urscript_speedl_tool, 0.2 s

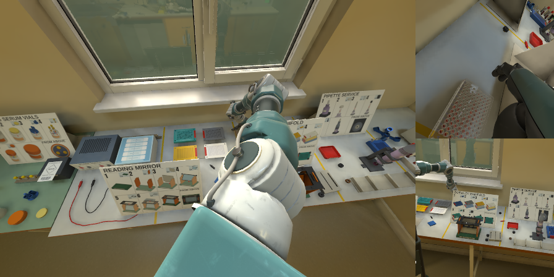R 247 745 590, 0 100 0, 100 0 9, 96, tips 15 -32 110, 21 125 110, 4 126 111, -12 127 108, -30 121 89. Base. Head -58 55. Camera 810, 0 82 57, 100 0 0

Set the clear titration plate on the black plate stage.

speedl(in_tool([-0.003, -0.003, 0.050, 0.00, 0.00, 0.00]), a=5)
rq_move(0)
set_thumb([0.000, 0.000, 0.000])
set_index([0.000, 0.000, 0.000])
set_middle([0.000, 0.000, 0.000])
set_ring([0.000, 0.000, 0.000])
set_little([0.000, 0.000, 0.000])
set_base([0.000, 0.000, 0.00])
set_head([0.00, 0.00])
